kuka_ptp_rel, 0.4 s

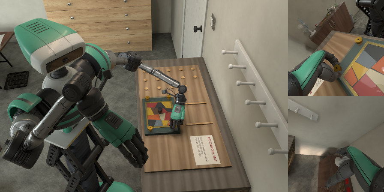R joints 120 43 -66 65 -103 106 -161, 507 -305 691, 0 0 -100, 100 0 0, 96, tips 15 -12 123, 21 106 124, 4 106 125, -13 107 122, -28 104 102. L joints 19 62 -35 74 108 -70 -95, 390 379 60, 1 -4 -100, -14 99 -4, 19, tips 16 -30 125, 24 -64 125, 6 -65 126, -10 -40 62, -21 -39 56. Torso joints 441. Base. Camera 797 -716 1319, -36 66 -66, 89 45 -4

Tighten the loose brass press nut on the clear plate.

R: PTP_REL {A1 0.02, A2 0.07, A3 0.03, A4 0.14, A5 0.03, A6 0.05, A7 0.07}
L: PTP_REL {A1 18.60, A2 -13.18, A3 -10.95, A4 -17.88, A5 -15.53, A6 -27.26, A7 -34.55}
L: GRIP(4.6)
L: SET_ring({ring_x 0.1, ring_y 0.1, ring_z -2.7})
L: SET_little({little_x -0.5, little_y -0.3, little_z -2.6})
